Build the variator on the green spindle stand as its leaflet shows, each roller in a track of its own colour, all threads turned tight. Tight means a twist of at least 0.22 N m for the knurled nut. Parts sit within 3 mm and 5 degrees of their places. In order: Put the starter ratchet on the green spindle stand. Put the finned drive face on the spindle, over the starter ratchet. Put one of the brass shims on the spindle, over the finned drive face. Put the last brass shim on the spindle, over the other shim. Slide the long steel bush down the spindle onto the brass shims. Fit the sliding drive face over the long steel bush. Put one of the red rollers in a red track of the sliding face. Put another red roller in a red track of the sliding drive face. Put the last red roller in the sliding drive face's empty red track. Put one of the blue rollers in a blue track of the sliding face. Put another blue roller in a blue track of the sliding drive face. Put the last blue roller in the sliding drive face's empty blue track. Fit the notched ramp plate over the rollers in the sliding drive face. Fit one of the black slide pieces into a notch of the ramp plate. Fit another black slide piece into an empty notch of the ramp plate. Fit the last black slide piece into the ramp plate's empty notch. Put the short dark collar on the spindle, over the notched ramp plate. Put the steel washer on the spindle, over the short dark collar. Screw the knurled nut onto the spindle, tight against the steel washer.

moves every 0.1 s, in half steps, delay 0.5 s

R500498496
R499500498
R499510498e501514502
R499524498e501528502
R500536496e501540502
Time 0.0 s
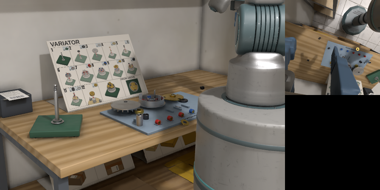C517 R593546581500600500427500432090e581430501

R500544496e501544504
R500552496e500546506
R499546498e500546506
R499540498e501544502
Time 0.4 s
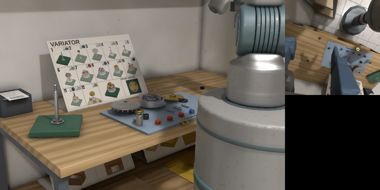C517 R593548581500600500427500432090e581431501

R499538496e500544500
R500540496e500544500
R501540497e501544502
R501540497e501544502
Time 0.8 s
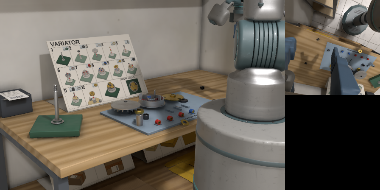C517 R593559581500600500427500432090e581440502

R499542498e501544502
R499540498e501544502
R499538498e500544500
R500540496e500544500
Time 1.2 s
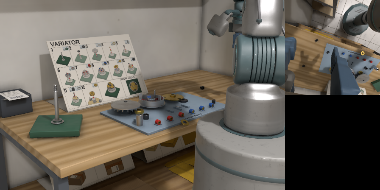C517 R593568581500600500427500432090e581449502

R500542496e501544502
R499536498e500542500
R499524498e499538496
R499510498e499522496
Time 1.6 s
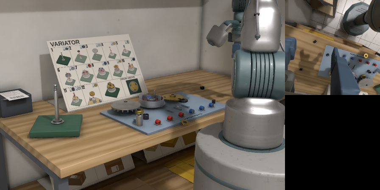C517 R593577581500600500427500432090e581459502

hold
hold
hold
hold
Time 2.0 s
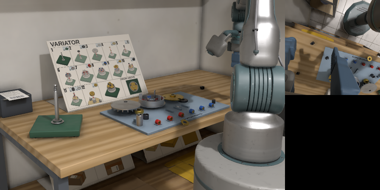C517 R593585581500600500427500432090e581468502

hold
hold
hold
hold
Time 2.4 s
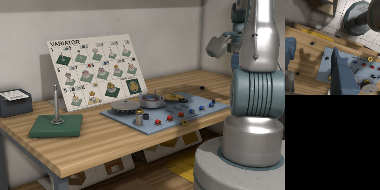C517 R593586581500600500427500432090e581470501

hold
R497498499500500500496
R480504503500494500500
R457510512498488501487
R432518524497482503500
R411524532497478503490
R398530537497474503500
R394532536497472503491
R397532537496472506500
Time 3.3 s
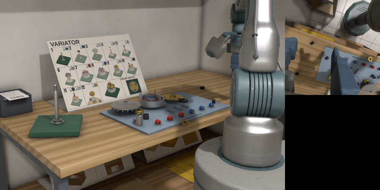C517 R592587581500600500428500431086e580471501

R398534537496474506493
R408538533498476505500
R420540526499480503500
R447538518499486503500
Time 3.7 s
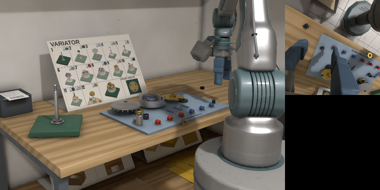C517 R574592588499600497440497420067e575475510

R469534510501492502500
R488518502
R497504497501500502497
R501496497501500502500
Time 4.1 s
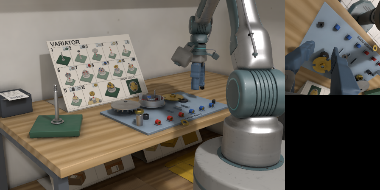C517 R553600596498600493456492410051e566482521

R502498499
hold
R499498498
hold
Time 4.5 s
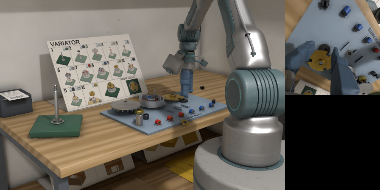C517 R545607598498600492463492408051e562487527

hold
hold
hold
R500494496
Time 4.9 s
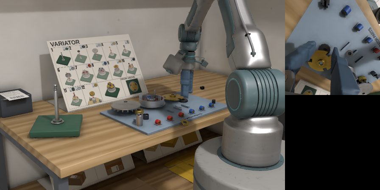C517 R545607599497600492463491408048e562487527

hold
hold
hold
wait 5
R500508496500510500500
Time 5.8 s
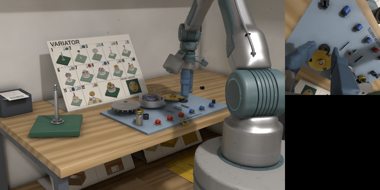C517 R545607598497600492463491408048e562487527

R500520496500516500500
R500526496500512500500
R499524498500506500494
R498518501
R497510503
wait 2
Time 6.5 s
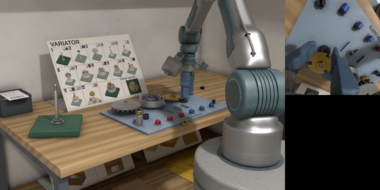C517 R545610598496600492456491410048e562488528

hold
hold
hold
R499500498
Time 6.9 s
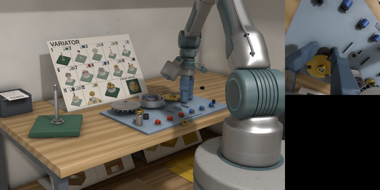C517 R545614599496600492455491411042e562490530

R499502498
R499504498
R501504497
R501504497
R499498498
hold
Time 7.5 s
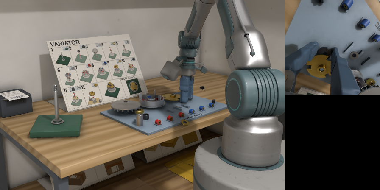C517 R544614599496600492455491411042e562490530

hold
R500496496
hold
hold
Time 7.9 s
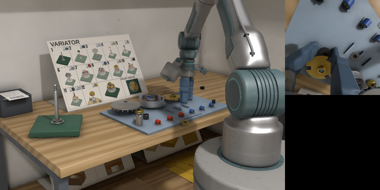C517 R545615599496600492455491411042e562491530

hold
R500498500
R500500500502498499500
hold
hold
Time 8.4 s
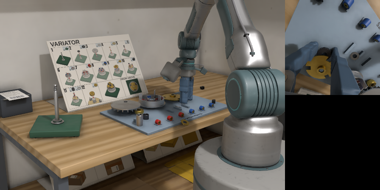C517 R544615599496600492455491411042e561490530

hold
hold
R499498498501500502493
hold
R500498496500500500500
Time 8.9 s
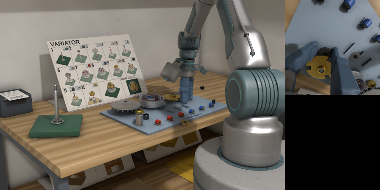C517 R545615599497600493456492411042e561490530

hold
hold
R499498498
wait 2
R507496495
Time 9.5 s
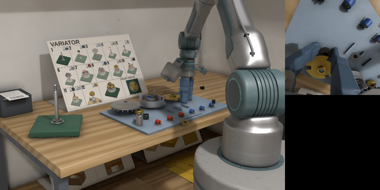C517 R545615599496600493456492411038e562490530

R512494493
R520494490
R521496488
R523498487
R522498490
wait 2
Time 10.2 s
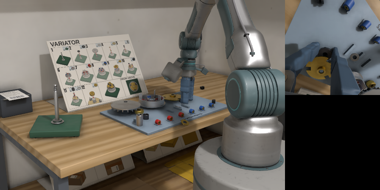C517 R546615599496600493456492411038e562490530

hold
hold
R500496496500500500511
hold
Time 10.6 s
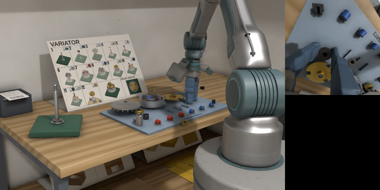C517 R550615597496600493456492411038e564489529

hold
hold
hold
hold
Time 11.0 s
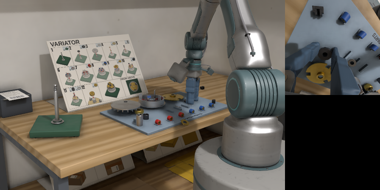C517 R551615597496600493456492411038e565489529

R499482498
R499466496499500498500
R500452494497498493500
R500452496492498484500
R501464497482496469500
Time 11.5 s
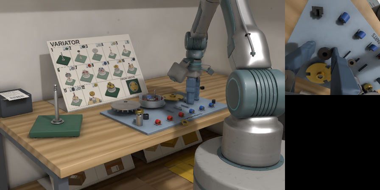C517 R551615596496600492456492411049e565488529

R501480497474496454500
R499492496472494449500
R500496496475494452500
R502506495483496466500
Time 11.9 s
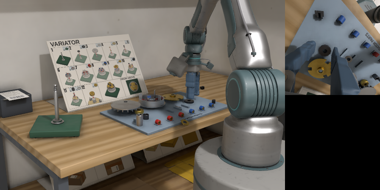C517 R551608596500600491456492410049e564486526

R503518497490498480500
R503514497495500491500
hold
R499498496
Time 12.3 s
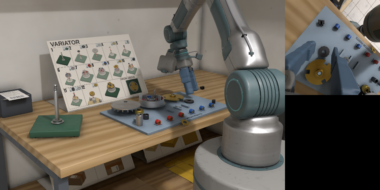C517 R551604596530592475456490411049e556493532

hold
hold
hold
hold
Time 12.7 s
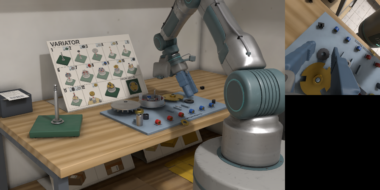C517 R551607596542585469456490411049e550502538

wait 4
R501508497
R501520497
R501524497499500498500
R502520499499500498493
R500514500
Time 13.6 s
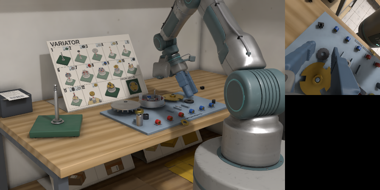C517 R551607596542585469456490411049e550502538

R502506499
R501502497
hold
hold
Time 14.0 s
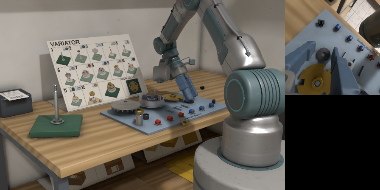C517 R551611596543585469456489411049e549504539

R499498496500500500488
hold
hold
hold
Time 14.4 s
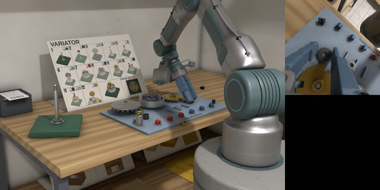C517 R551613596543585469456490411042e549505540

R501498497
hold
hold
R491478493
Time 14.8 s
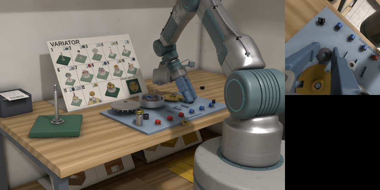C517 R551613596543585469456490411037e549505540

R477458485500504500500
R446442471500512500500
R417442457500520500500
R396446448500524500500
R391452443500526500500
R389458444498526501500
R387460445499526503500
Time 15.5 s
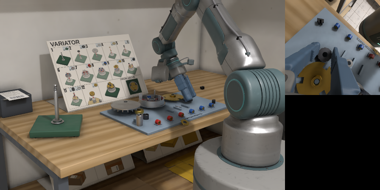C517 R549609595542585468455490411037e548503538

R388462442499528503500
R388460442500528500500
R386460443498528501500
R386462443499528503500
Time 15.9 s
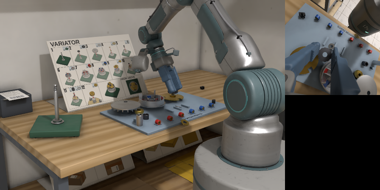C517 R529598585537585463441491420037e542499532

R386462443499528503500
R386462443500528500500
R387462445500528500500
R387462445499528503500
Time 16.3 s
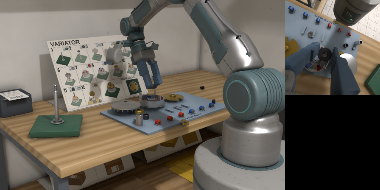C517 R506590573529585456427491432037e534498527

R387462445499528503500
R387462445499528503500
R387462445499528503500
R387464445501528502500
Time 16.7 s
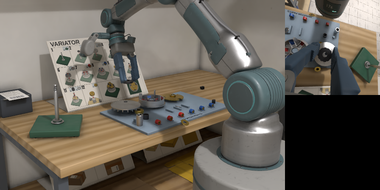C517 R482583562520585452415491448037e526498522

R389466446501526502500
R395470448499524503500
R411478457499522503500
R430488467499518503500
